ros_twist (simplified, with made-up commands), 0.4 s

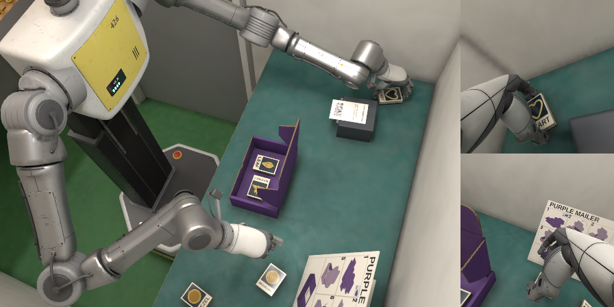R 592 -233 192, 1 34 -94, 100 -1 1, 42, tips 12 11 130, 16 91 132, 7 47 80, -11 43 71. L 801 426 18, 0 0 -100, -91 -41 0, 70, tips 11 -7 134, 26 -93 136, 7 -94 135, -11 -45 62. Base. Camera 752 -485 1188, -29 39 -87, 91 38 -13

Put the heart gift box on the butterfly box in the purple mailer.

right_twist: {linear: {x: 0.000, y: 0.000, z: 0.000}, angular: {x: 0.00, y: 0.00, z: 0.00}}
right_gripper: {position: 0.043}
right_thumb: {thumb_x: 0.000, thumb_y: 0.000, thumb_z: 0.000}
right_index: {index_x: 0.000, index_y: 0.000, index_z: 0.000}
right_middle: {middle_x: 0.000, middle_y: 0.000, middle_z: 0.000}
right_ring: {ring_x: 0.000, ring_y: 0.000, ring_z: 0.000}
left_twist: {linear: {x: 0.000, y: -0.001, z: 0.028}, angular: {x: 0.00, y: 0.00, z: 0.00}}
left_gripper: {position: 0.055}
left_thumb: {thumb_x: 0.000, thumb_y: 0.000, thumb_z: 0.000}
left_index: {index_x: 0.000, index_y: 0.000, index_z: 0.000}
left_middle: {middle_x: 0.000, middle_y: 0.000, middle_z: 0.000}
left_ring: {ring_x: 0.000, ring_y: -0.005, ring_z: -0.003}
cmd_vel: {linear: {x: 0.000, y: 0.000}, angular: {z: 0.000}}
